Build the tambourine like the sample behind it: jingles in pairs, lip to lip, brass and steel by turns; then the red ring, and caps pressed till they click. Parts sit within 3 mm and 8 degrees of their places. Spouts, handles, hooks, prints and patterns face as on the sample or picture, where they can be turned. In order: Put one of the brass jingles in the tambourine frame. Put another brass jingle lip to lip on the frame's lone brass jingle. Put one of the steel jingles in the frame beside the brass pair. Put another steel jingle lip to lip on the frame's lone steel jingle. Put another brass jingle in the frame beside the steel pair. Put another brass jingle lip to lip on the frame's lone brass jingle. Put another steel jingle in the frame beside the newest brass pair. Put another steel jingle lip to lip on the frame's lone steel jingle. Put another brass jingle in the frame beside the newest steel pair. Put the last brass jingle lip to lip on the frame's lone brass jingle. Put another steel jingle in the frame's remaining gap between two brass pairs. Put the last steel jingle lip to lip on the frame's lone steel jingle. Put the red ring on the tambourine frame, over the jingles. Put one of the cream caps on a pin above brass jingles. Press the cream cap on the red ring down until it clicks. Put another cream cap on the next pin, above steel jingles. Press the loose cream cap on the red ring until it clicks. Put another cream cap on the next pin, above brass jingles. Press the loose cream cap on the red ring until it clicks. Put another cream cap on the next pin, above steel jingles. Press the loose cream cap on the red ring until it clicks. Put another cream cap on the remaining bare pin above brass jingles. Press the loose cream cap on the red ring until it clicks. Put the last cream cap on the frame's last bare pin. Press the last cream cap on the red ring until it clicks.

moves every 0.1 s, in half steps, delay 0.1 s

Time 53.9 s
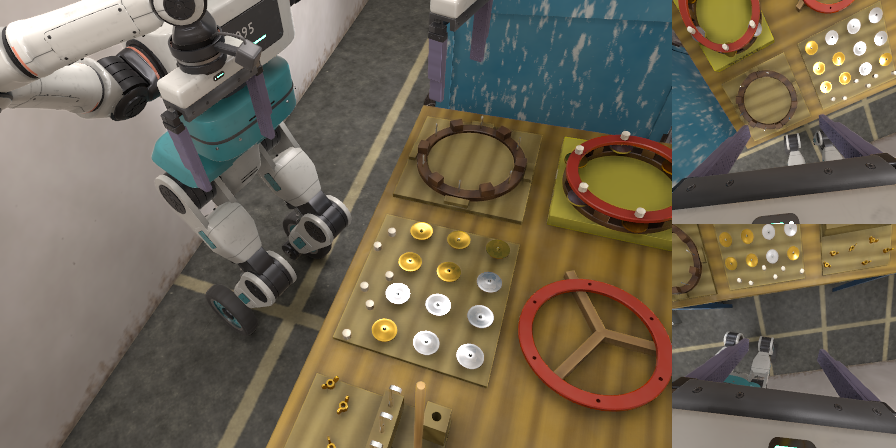C550 R447633399500600500437500423128e374581389 L540640449500600500437500423128e522585521

hold
R511498496
R529494491
R553488485
R573484478
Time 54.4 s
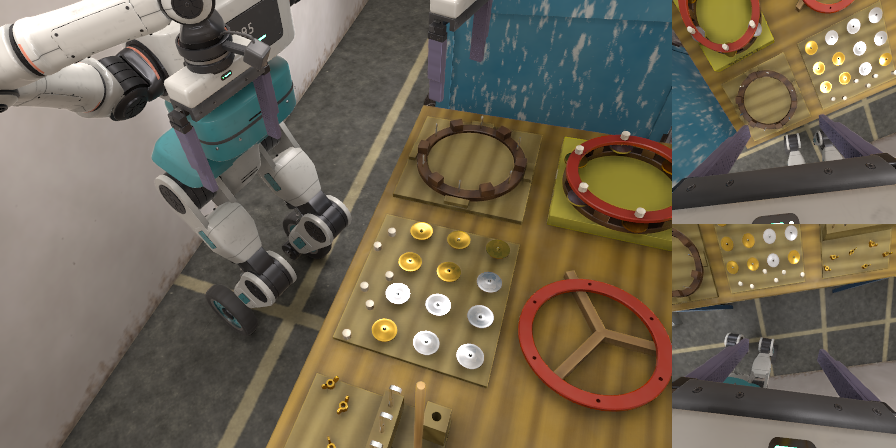C550 R453631397500600500437500423128e380580389 L540640449500600500437500423128e522585521

R582484475e577482515
R582484475e579484519
R566486480e566492516
R547490486
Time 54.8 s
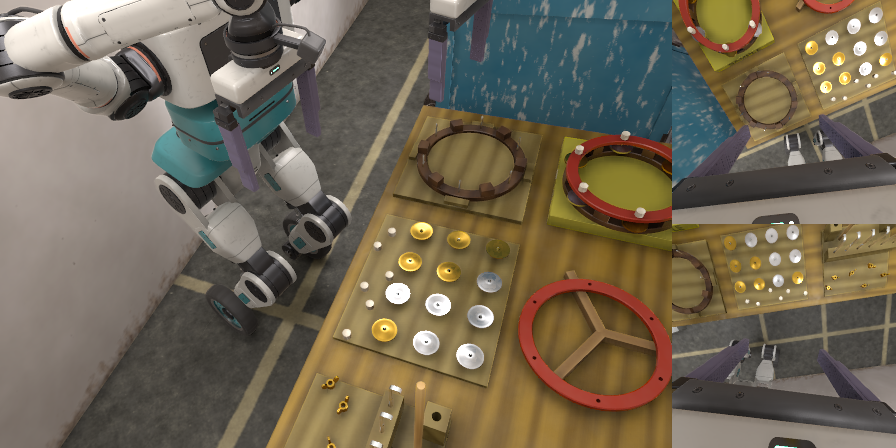C550 R470628392499600501437500423128e397577393 L540640449500600500437500423128e522585521

R526494490
hold
hold
hold
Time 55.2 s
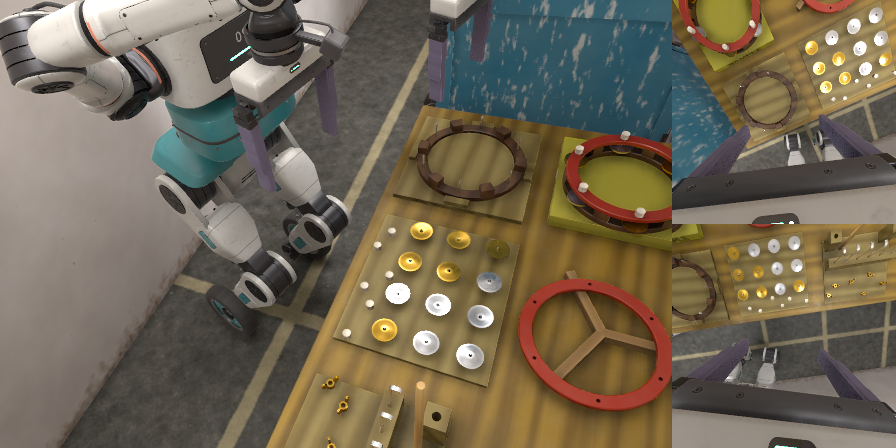C550 R473627391500600500437500423128e400577393 L540640449500600500437500423128e522585521

B500500498
B500500491
B500500481
B500500472
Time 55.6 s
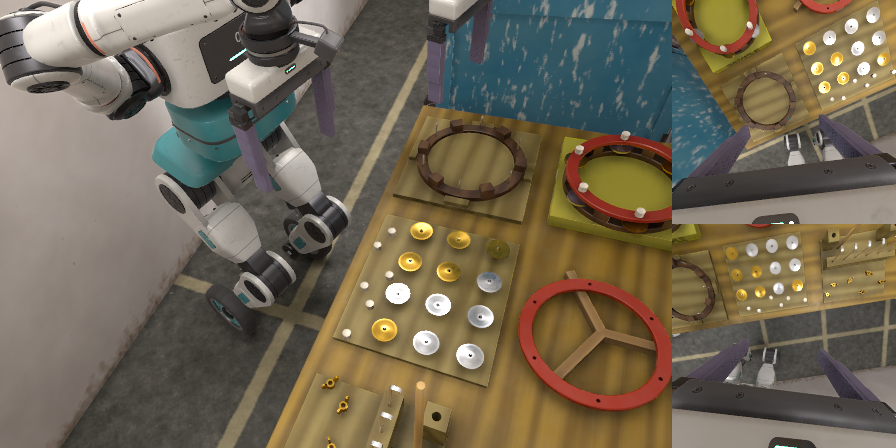C550 R470627390500600500435500424128e397577394 L539640445500600500435500424128e523585518

L499500498 B500500463
L499500498 B500500455
R497500499 B500500448
B500500441
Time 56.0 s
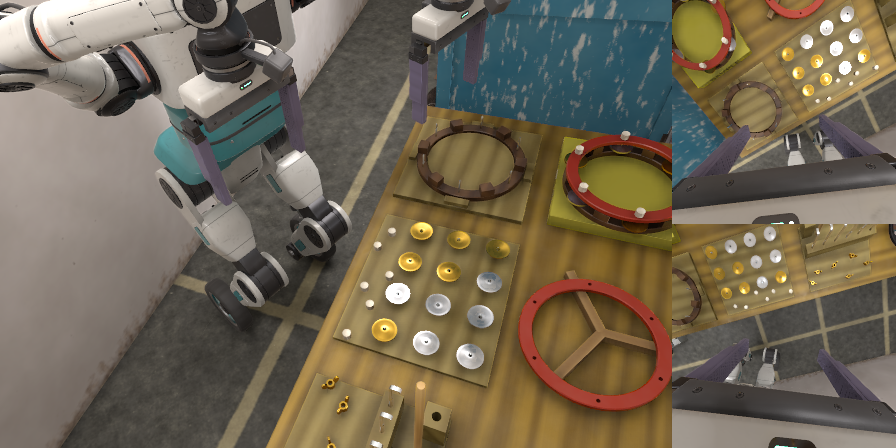C550 R455627383500600500425500434128e383577397 L530640429500600500425500434128e523585503

L499500498 B500500435
B500500429
B500500425
B500500422
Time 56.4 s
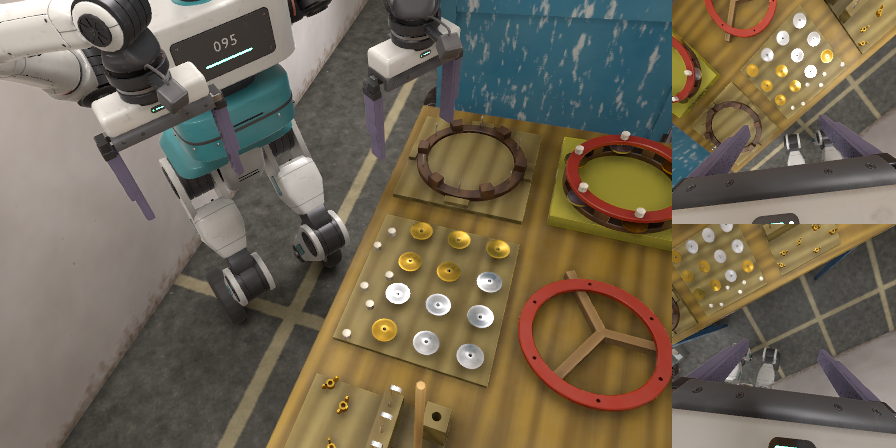C550 R428627377500600500413500451128e361577406 L511640406500600500413500451128e520585480

B500500420
B500500419
R497500499 B501500419
B501500421
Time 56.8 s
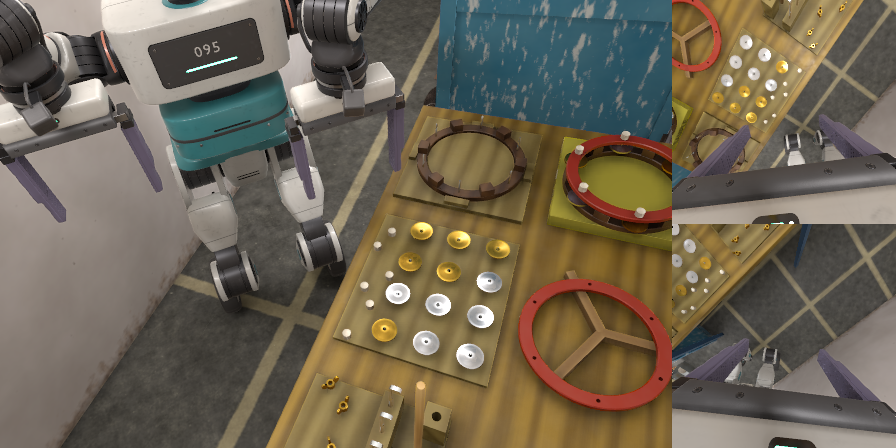C550 R396627378500600500404500474128e338577422 L485640386500600500404500474128e511585454

R500500500 B500500423
B500500426
B500500430
L500500500 B500500435
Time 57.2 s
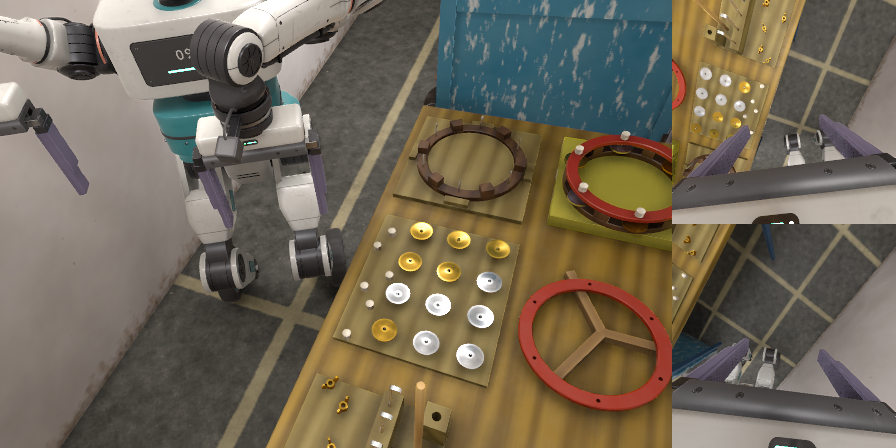C550 R368627385500600500400500496128e322577441 L456640373500600500400500496128e498585434

B500500442
B500500449
R502500499 B500500456
B500500464
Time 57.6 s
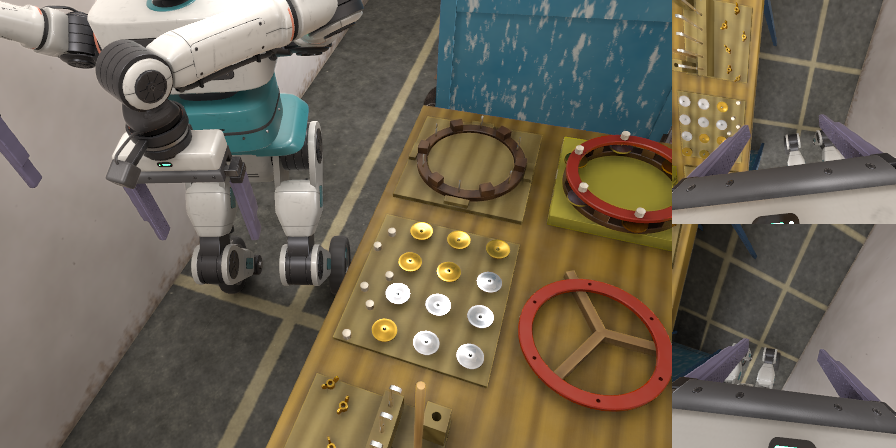C550 R350627393500600500401500512128e313577457 L434640368500600500401500512128e485585421

R502500499 L503500501 B500500473
B500500482
R504500498 L504500500 B500500492
R502500499 L502500499 B505500497
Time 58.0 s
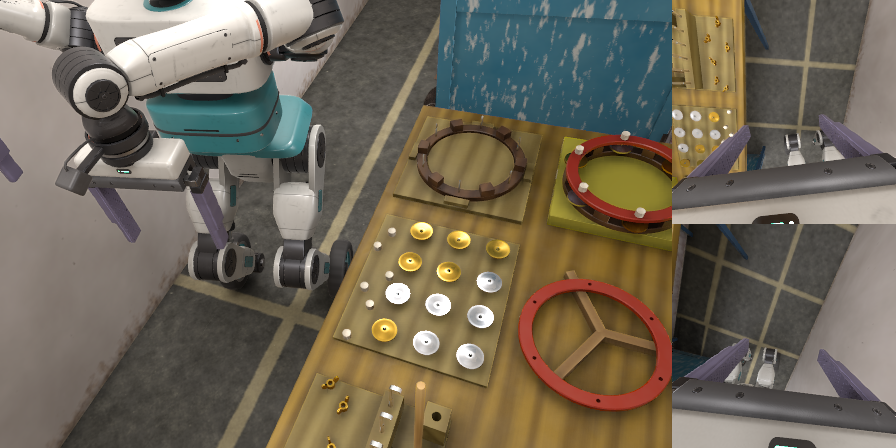C550 R344627397500600500402500518128e311577462 L427640367500600500402500518128e481585417

B518500496
B533500491
B546499487
B554499485
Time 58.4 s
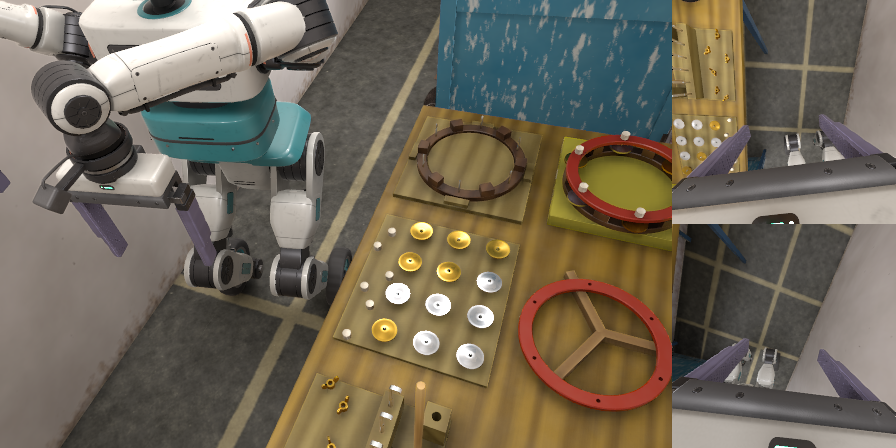C550 R339627387500600500402500520128e307577453 L421640354500600500402500520128e477585403

B558499484
B556500485
B548500487
B536500490
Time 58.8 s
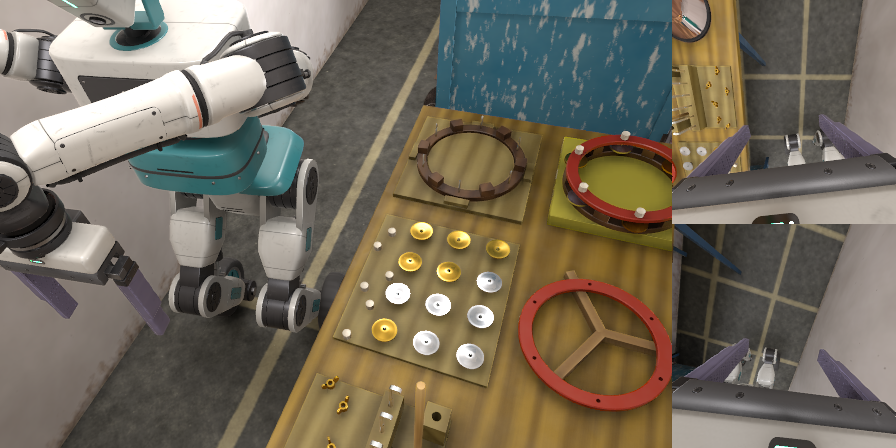C550 R329628366500600500403500525128e300577434 L410640330500600500403500525128e467585377

B522499494
hold
B501500506
B501500515
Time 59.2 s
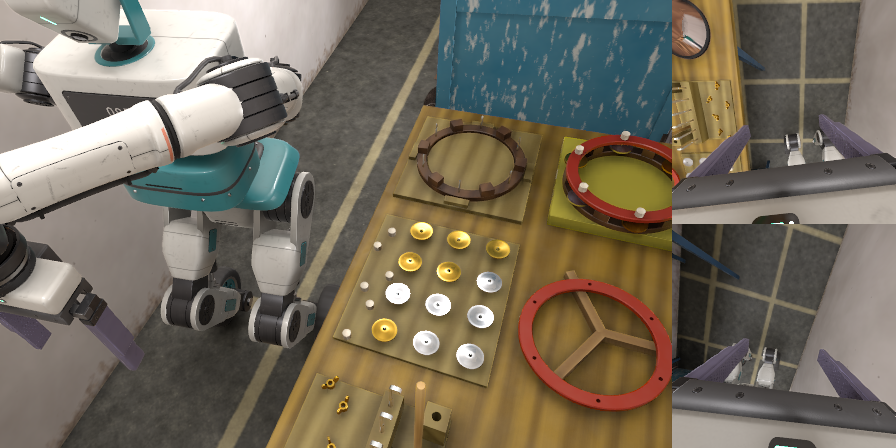C550 R327627362500600500403500525128e299577429 L407640325500600500403500525128e465585371

B503500524
R501502497 L503502496 B505500533
B508501542
B509501550
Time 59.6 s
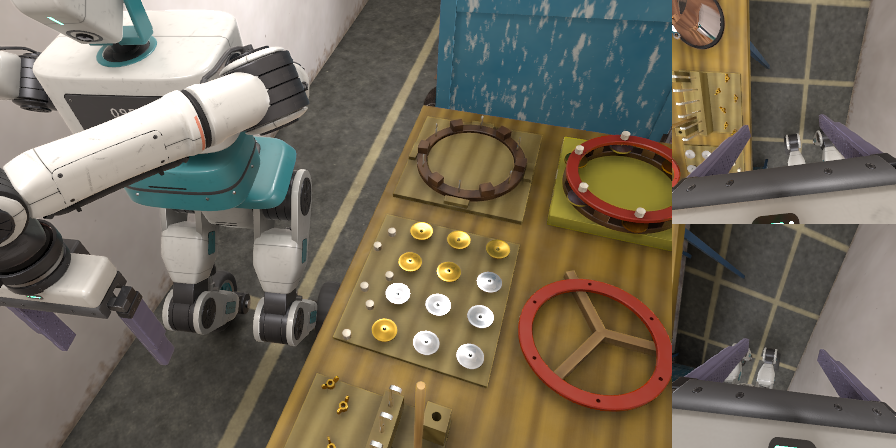C550 R337627353500600500401500516128e302577417 L420640324500600500401500516128e473585376

R503500496 B510500557
L501500502 B510500563
B511501568
B512501573
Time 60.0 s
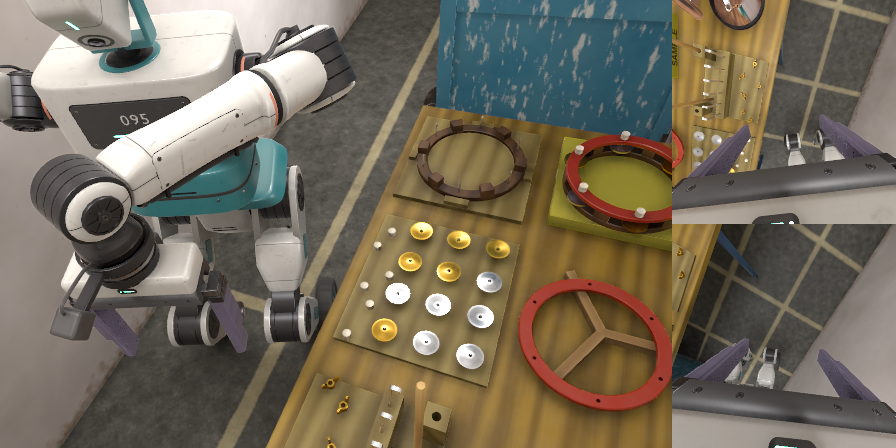C550 R358627337500600500400500497128e312577394 L446640325500600500400500497128e488585386

L502500499 B513501577
B513501579
B513501580
B513501581
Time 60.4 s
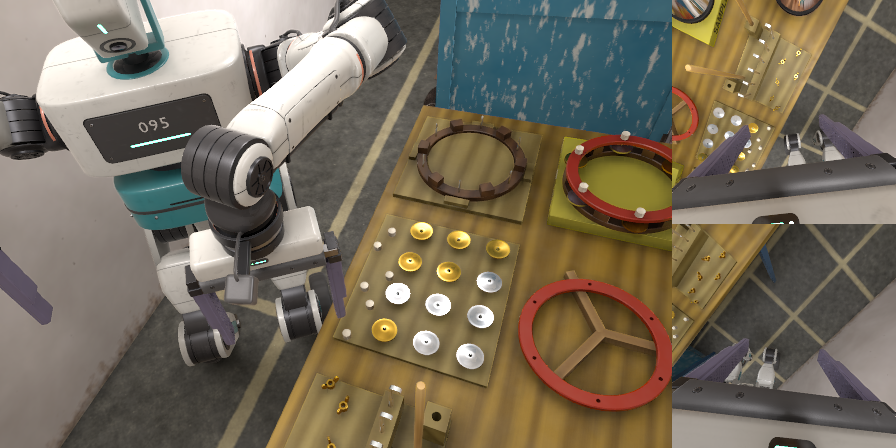C550 R389627324500600500404500473128e330577368 L477640333500600500404500473128e503585402

B513501580
B513501578
B512501575
B511501572
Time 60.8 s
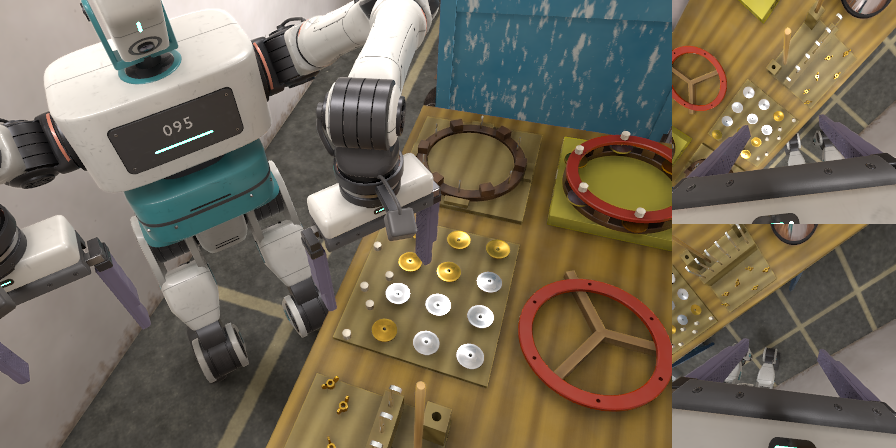C550 R421627318500600500413500451128e354577348 L505640348500600500413500451128e514585422

B510500567
B510500560
B509500553
B508501546
